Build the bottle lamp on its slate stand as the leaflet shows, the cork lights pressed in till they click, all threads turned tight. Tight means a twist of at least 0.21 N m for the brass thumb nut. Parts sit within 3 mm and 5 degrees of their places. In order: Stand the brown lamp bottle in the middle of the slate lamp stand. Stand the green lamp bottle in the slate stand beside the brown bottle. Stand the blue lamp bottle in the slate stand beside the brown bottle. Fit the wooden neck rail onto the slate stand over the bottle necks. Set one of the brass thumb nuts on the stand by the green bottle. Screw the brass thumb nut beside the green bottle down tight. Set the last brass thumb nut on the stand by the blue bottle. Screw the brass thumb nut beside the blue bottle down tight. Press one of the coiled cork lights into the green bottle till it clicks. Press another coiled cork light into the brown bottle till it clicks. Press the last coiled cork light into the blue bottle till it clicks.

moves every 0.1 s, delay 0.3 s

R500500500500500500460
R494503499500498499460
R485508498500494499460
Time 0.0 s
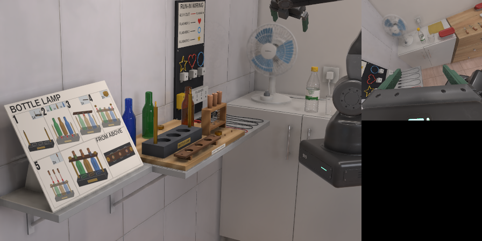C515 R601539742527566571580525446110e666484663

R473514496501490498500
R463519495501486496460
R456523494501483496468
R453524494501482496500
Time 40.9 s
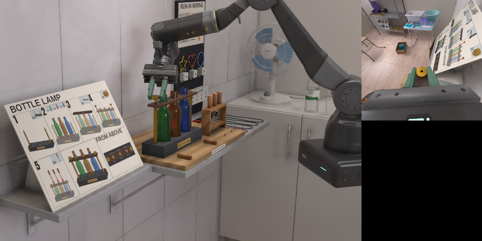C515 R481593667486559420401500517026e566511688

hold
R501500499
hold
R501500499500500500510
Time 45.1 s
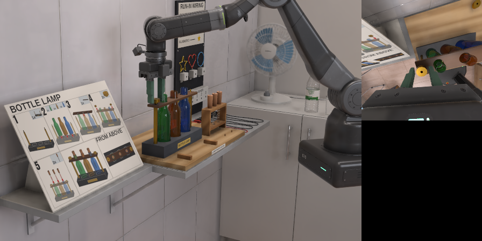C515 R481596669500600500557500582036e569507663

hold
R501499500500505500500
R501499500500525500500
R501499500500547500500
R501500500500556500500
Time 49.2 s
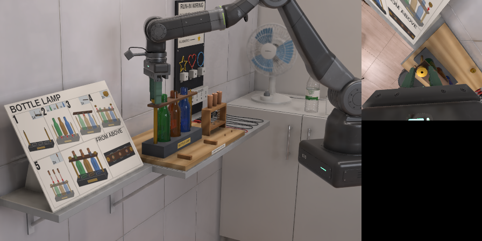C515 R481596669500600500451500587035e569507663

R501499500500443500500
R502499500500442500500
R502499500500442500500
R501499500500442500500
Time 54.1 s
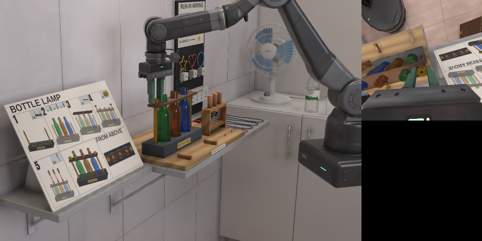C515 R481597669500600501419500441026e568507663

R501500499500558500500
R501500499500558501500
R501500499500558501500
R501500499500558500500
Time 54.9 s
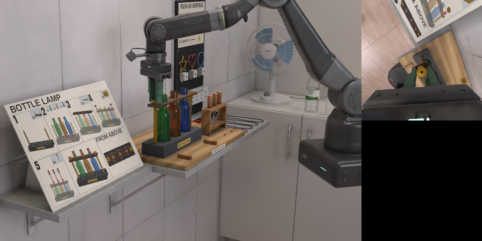C515 R481597669501600500457500590026e568508663

R501499499500500500500
hold
R501499501500496500500
R501499500500475500500
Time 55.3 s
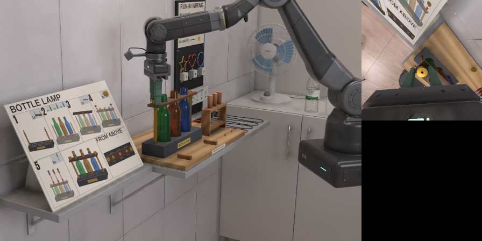C515 R481597669500600500466500594034e568508663

R501499500500453500500
R501499500500444500500
R501499500500443500500
R501499499500442500500
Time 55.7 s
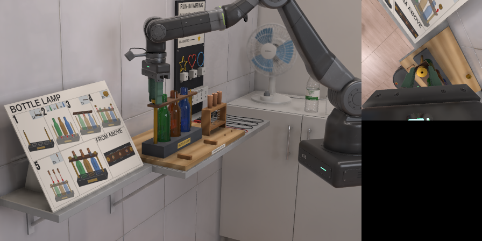C515 R481597669500600500434500575034e568508663

R501500499500442500500
R502500500500442500500
R502499500500442500500
R501498500500443500500
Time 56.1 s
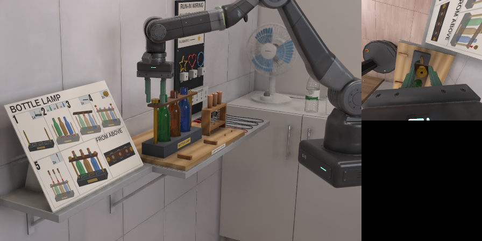C515 R481597669500600500400500496034e568508663

R501499500500443500500
R501500500500442500500
R501499500500442500500
R501499500500442500500
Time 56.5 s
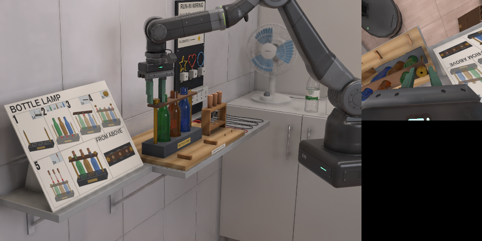C515 R481597669500600500440500420034e569507663

R502499500500442500500
R502500500500443500500
R501499500500443500500
R501499500500442500500
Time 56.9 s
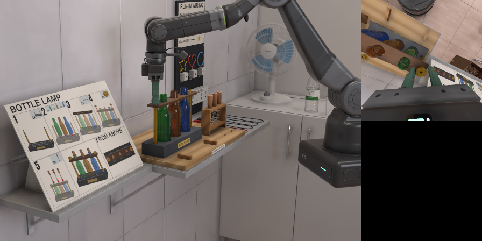C515 R481597669500600500525500403034e569507663

R501499500500442500500
R501499500500442500500
R501499500500442500500
R501500500500443501500
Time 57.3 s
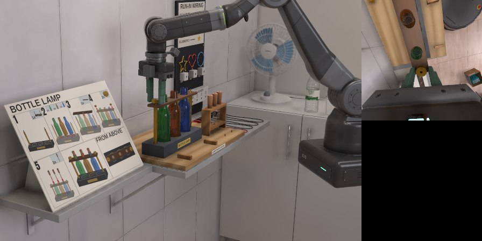C515 R481597669500600500591500458034e569507663

R501500500500443501500
R501499500500442500500
R500499500500446500465
R501499500500467501500
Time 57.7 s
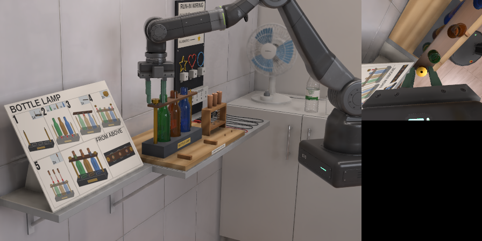C515 R481597669500600500590500544034e569507663

R501499500500489501500
hold
R501499500
hold
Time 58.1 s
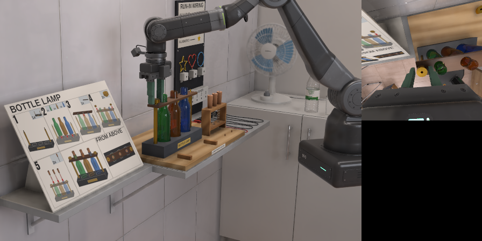C515 R481597669500600500556500583034e569507663

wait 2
R501499500500525500500
R501499500500549500500
R501499500500557500500
R501499500500558500500
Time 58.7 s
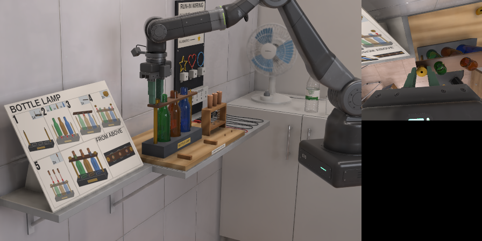C515 R481597669500600500561500579027e569507664

R502499499500558500500
R502499499500557500500
R502499499500557500500
R502500499500558500500
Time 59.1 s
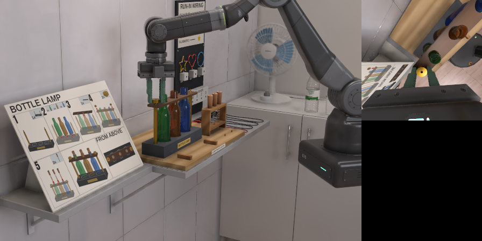C515 R481597669500600500600500504027e569507663

R502500499500558500500
R502500499499558500500
R502500499499558500500
R502500499500558500500
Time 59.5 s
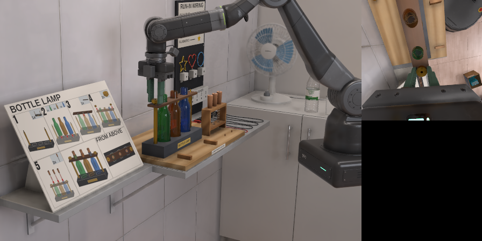C515 R481597669500600501566501425027e569507663

R502500499500558500500
R501500499499557500500
R501500499499557500500
R501500499500558500500
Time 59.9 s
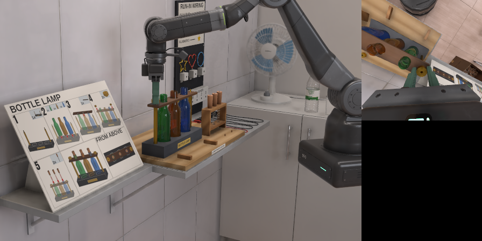C515 R481597669500600501483500401027e569507663

R501500499499558500500
R501500499499558500500
R501500499500558500500
R501500499500558501500
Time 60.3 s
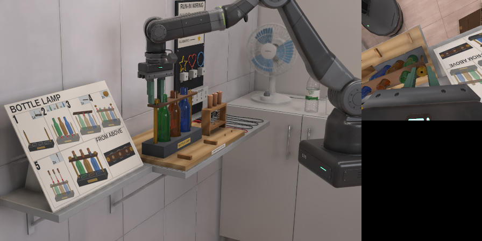C515 R481597669500600500413500451027e568508663

R501500499500558501500
R501500499500558500500
R501500499500557500500
R501500499500553500510
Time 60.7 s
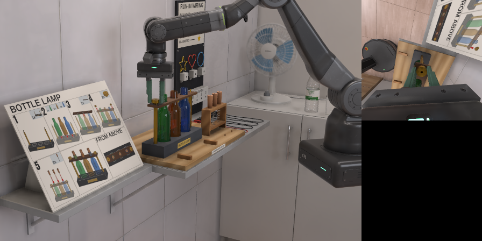C515 R481597669500600500407500537027e568508663

R501500499500533500508
R501500499500512500500
hold
R501499500500495501500
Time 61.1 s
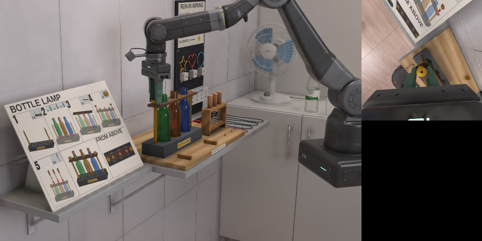C515 R481597669500600500462500593027e568508663

R501498500500475501500
R501498500500453500500
R501499500500444500500
R501500500500443500500
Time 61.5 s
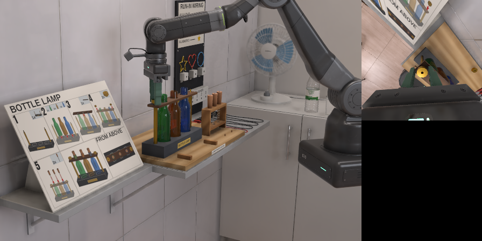C515 R481597669500600500459500591035e569507663

R501499500500442500500
R501499500500442500500
R502499500500442500500
R502499500500442500500
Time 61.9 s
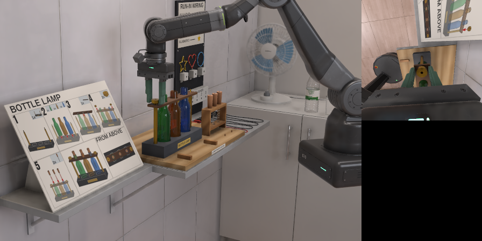C515 R481597669500600500404500530035e568508663

R501499499500443500500
R501499499500443500500
R501500500500442500500
R501499501500442500500
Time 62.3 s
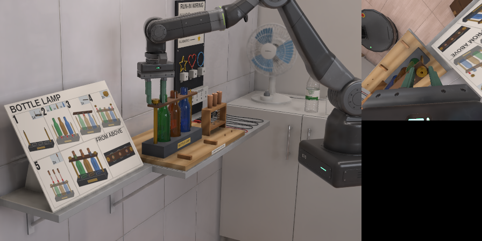C515 R481597669500600500417500444035e568508663

R502499500500442500500
R502499500500442500500
R501499500500443500500
R501499500500443500500
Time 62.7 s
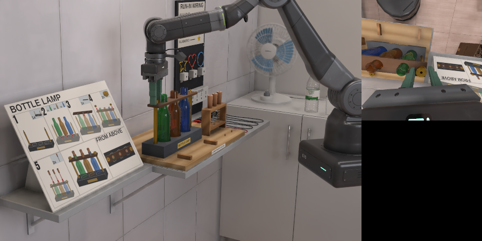C515 R481597669500600500491500400035e568507663

R501500500500442500500
R501499500500442501500
R501499500500442501500
R501499500500442500500
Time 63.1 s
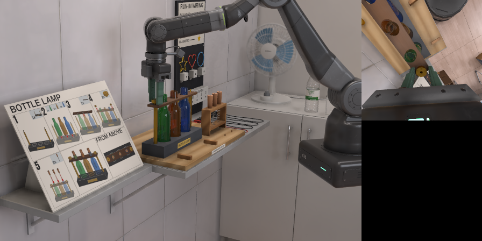C515 R481597669500600500572500430035e568507663

R501500500500443500500
R501500500500443500500
R501499500500442500500
R501499500500446500465
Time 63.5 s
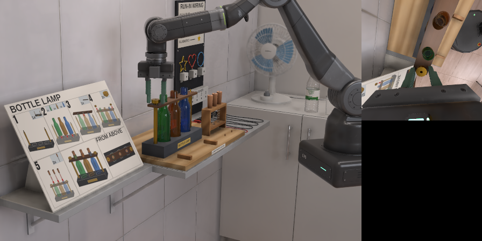C515 R481597669500600500599500512035e569507663

R501499500500467501500
R501499500500489501500
hold
R501499500500504500500
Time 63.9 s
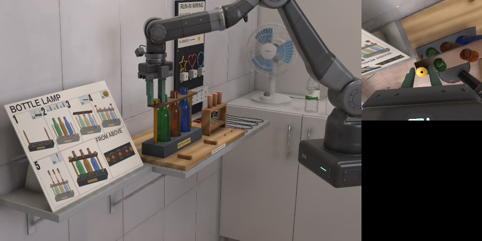C515 R481597669500600500560500580035e569507663

R501499500500525500500
R501499500500547500500
R501499500500556500500
R501499500500558500500
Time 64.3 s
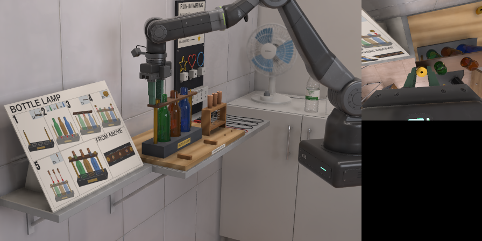C515 R481597669500600500562500578027e569507663

R501499500500558500500
R502499500500557500500
R502499500500558500500
R502499499500558500500
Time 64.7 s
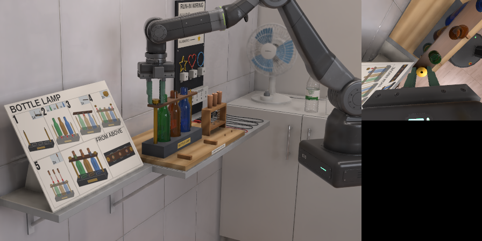C515 R481597669500600500600500504027e569507663

R502499499500558500500
R502499499500558500500
R502499499500557500500
R502499499500557500500
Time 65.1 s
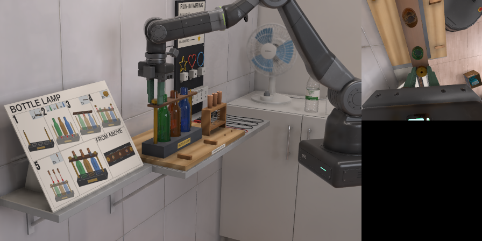C515 R481597669500600500566500425027e569507663

R502499499500558500500
R502499499500558500500
R501499499500558500500
R501499499500558500500
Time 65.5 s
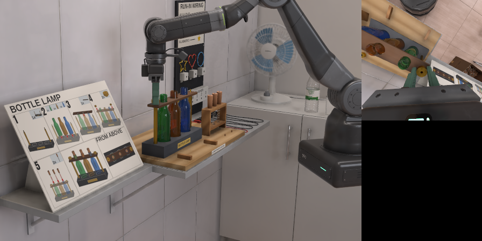C515 R481597669500600500484500401027e568508663

R501499499500558500500
R501499499500557500500
R501499499500557500500
R501499499500558500500
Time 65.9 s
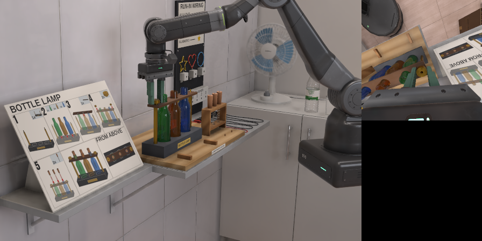C515 R481597669500600500413500451027e568508663

R501499499500558500500
R501499499500558500500
R501499499500558500500
R501499499500554500500
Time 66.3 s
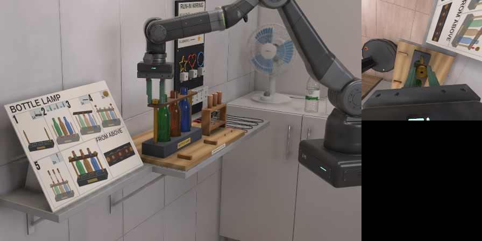C515 R481597669500600500407500536027e568508663

R500499499500533500500
R500499499500511500500
hold
hold
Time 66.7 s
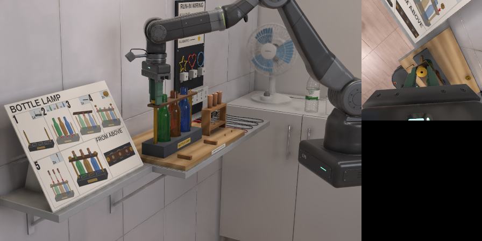C515 R481597669500600500463500593027e568508663

R500499499500499500510
R500499499500499500508
hold
hold
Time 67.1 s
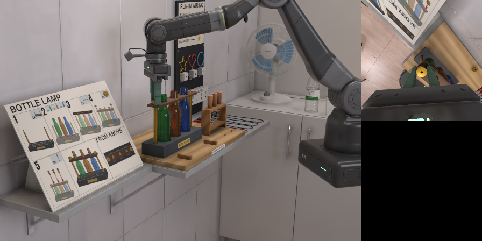C515 R481597669500600500467500594027e568508663

R502499500500496501500
R502499500500475501500
R501499500500453500500
R501499500500444500500
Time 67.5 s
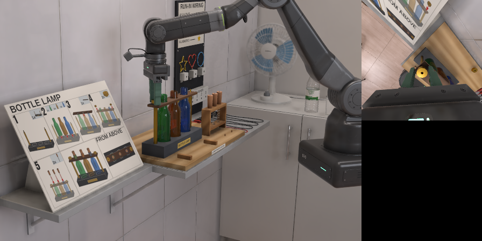C515 R481597669500600500464500593035e568508663

R501499500500443500500
R502499500500443500500
R501500500500442500500
R501499499500442500500
